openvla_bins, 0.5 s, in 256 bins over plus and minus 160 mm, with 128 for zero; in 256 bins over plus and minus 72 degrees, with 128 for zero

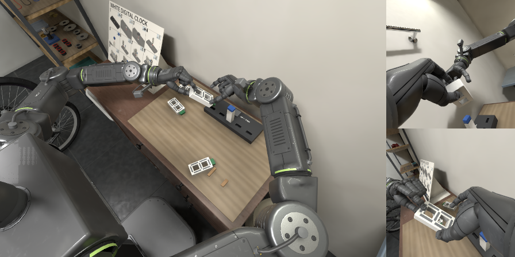R 64 -113 611, -75 31 58, 8 -84 54, 37, tips 13 5 105, 12 74 106, 5 36 58, -9 35 51, -19 33 46. L -4 -121 614, 79 55 27, -54 42 73, 6, tips 13 -26 104, 13 -53 105, 5 -36 55, -8 -34 49, -18 -33 44. Base. Camera 696, -9 -53 -85

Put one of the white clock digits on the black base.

133 133 123 127 131 128 120 128 128 128 129 128 128 128 128 130 129 127 131 129 128 129 132 128 126 128 124 127 0 128 128 128 128 128 128 128 128 127 128 128 127 128 127 128 128 128 128
